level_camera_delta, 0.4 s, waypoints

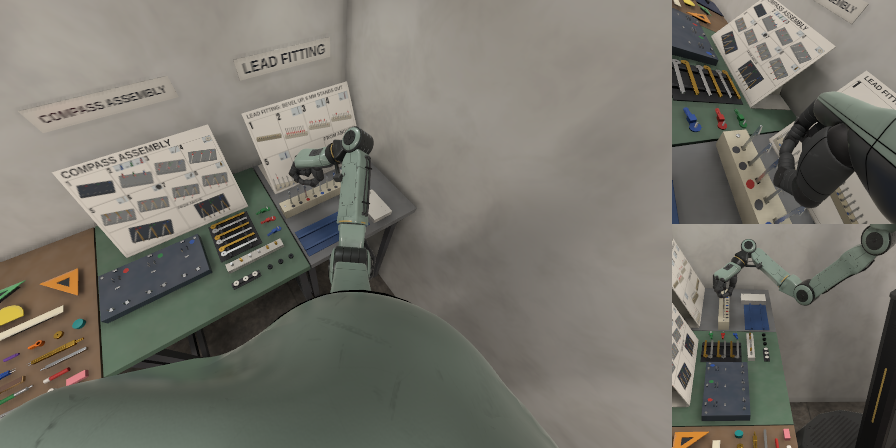R -112 627 593, -23 97 4, -92 -23 30, 0, tips 21 50 127, 26 62 129, 8 54 76, -13 51 67. Base. Head 14 56. Camera 1531, 0 83 56, 100 0 0

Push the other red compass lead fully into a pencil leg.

R496506499499500500501t505521488i504481487m500500500r500500500 B500500500
